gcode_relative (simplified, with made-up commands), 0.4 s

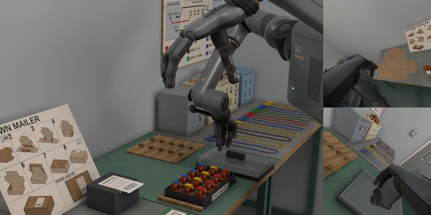R 223 -433 86, -3 -5 -100, -62 -78 5, 28, tips 16 24 123, 26 69 125, 6 69 125, -13 40 67. L 493 352 503, 0 0 -100, -100 0 0, 96, tips 17 13 122, 29 -106 123, 6 -107 125, -18 -107 121. Base. Camera 690 1203 687, -14 -95 -27, -99 14 1

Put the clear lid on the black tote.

T1 G91 G1 X-28.1 Y7.2 Z4.4 A0.0 B0.0 C-0.6 S28.4
